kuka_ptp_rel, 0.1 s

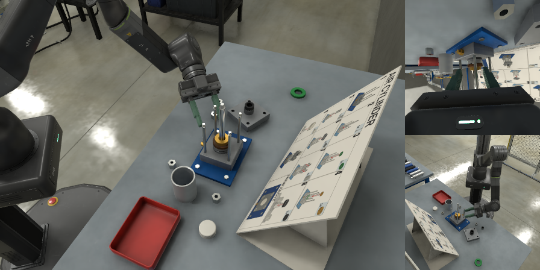R joints -15 60 86 -67 73 -35, 624 -76 86, 9 -89 -45, 99 11 0, 49. Torso joints 442. Base. Camera 501 -616 660, 12 64 -76, 97 -23 -4

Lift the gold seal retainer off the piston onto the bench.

PTP_REL {A1 1.29, A2 0.12, A3 -0.16, A4 -0.97, A5 -0.66, A6 -0.30}
